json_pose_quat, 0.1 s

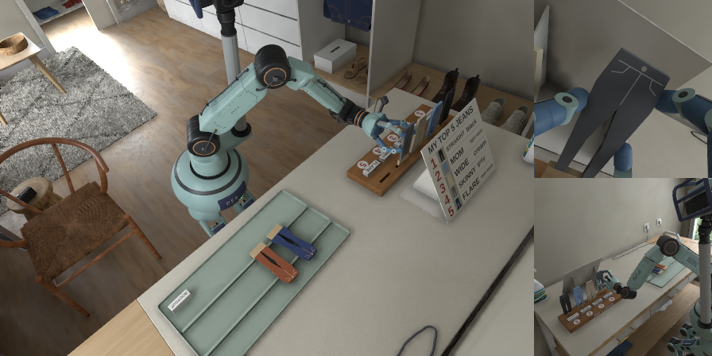R 513 428 153, 100 0 -2, 0 -100 0, 61, tips 0 -41 147, 32 19 146, -31 18 146. Base. Camera 928 -404 1001, -56 37 -74, 67 72 -15
{"arm": {"position": [0.513, 0.428, 0.153], "rotation": [0.001, 0.713, 0.003, 0.701], "gripper": 0.061, "thumb": [0.000, -0.041, 0.147], "index": [0.032, 0.019, 0.146], "middle": [-0.031, 0.018, 0.146]}, "base": [0.000, 0.000, 0.000]}

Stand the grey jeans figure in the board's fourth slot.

{"arm": {"position": [0.513, 0.429, 0.153], "rotation": [-0.002, 0.712, 0.004, 0.703], "gripper": 0.046, "thumb": [0.000, -0.032, 0.145], "index": [0.029, 0.012, 0.144], "middle": [-0.031, 0.014, 0.146]}}
